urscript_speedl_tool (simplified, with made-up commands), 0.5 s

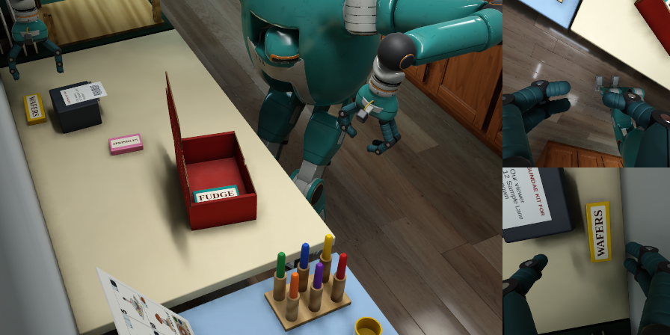R -589 918 1411, 0 99 -16, -95 -5 -31, 100, tips 0 -59 146, 12 57 147, -12 58 147. L 245 828 996, -15 99 4, -77 -14 62, 36, tips 0 27 130, 12 -26 131, -12 -26 130. Base. Camera 1039, 0 67 74, 100 -1 0

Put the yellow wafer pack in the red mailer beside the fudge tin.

right: speedl(in_tool([-0.016, 0.016, 0.005, 0.01, 0.00, -0.08]), a=5)
right: rq_move(53)
right: set_thumb([0.000, 0.000, 0.000])
right: set_index([0.000, 0.000, 0.000])
right: set_middle([0.000, 0.000, 0.000])
left: speedl(in_tool([0.000, 0.000, 0.000, 0.00, 0.00, 0.00]), a=5)
left: rq_move(182)
left: set_thumb([0.000, 0.000, 0.000])
left: set_index([0.000, 0.000, 0.000])
left: set_middle([0.000, 0.000, 0.000])
set_base([0.000, 0.000, 0.000])
